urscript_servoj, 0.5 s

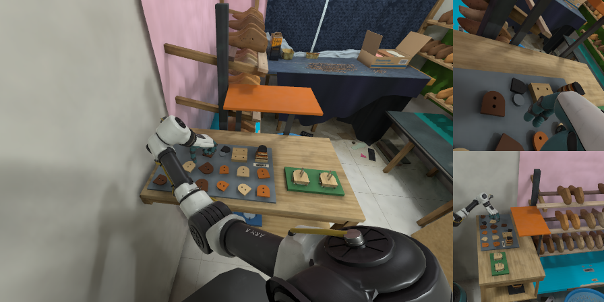R joints 41 -12 67 -47 -102 75, 565 -238 92, 0 0 -100, 17 -99 0, 68, tips 15 6 124, 24 88 125, 6 89 125, -10 40 66, -21 39 60. Torso joints 457. Base. Head -31 44. Camera 63 -45 624, 62 -38 -69, -52 -85 0
servoj([0.7120, -0.2018, 1.1772, -0.8252, -1.7764, 1.3023])
rq_move(75)
set_thumb([0.015, 0.006, 0.124])
set_index([0.024, 0.088, 0.125])
set_middle([0.006, 0.089, 0.125])
set_ring([-0.010, 0.040, 0.066])
set_little([-0.021, 0.039, 0.060])
set_torso([0.457])
set_base([0.000, 0.000, 0.0000])
set_head([-0.5493, 0.7598])

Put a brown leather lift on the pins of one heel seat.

servoj([0.6499, -0.1869, 1.0908, -0.8004, -1.6567, 1.3929])
rq_move(76)
set_little([-0.021, 0.039, 0.059])
set_base([0.000, 0.000, 0.0005])
